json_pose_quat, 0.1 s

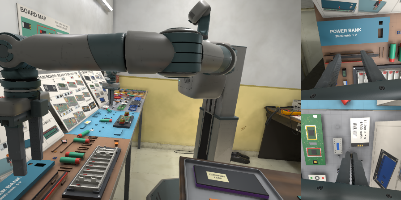R 545 -413 20, 0 0 -100, 92 -38 0, 5. L 727 482 96, 0 0 -100, -17 -99 0, 50. Base. Camera 533 894 352, -22 -95 -21, -97 21 7
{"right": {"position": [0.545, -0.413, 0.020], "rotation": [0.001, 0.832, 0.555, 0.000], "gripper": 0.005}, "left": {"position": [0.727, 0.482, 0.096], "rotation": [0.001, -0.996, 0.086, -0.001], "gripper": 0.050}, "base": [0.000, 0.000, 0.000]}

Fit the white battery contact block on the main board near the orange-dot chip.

{"right": {"position": [0.541, -0.404, 0.051], "rotation": [0.003, 0.832, 0.555, 0.001], "gripper": 0.000}}
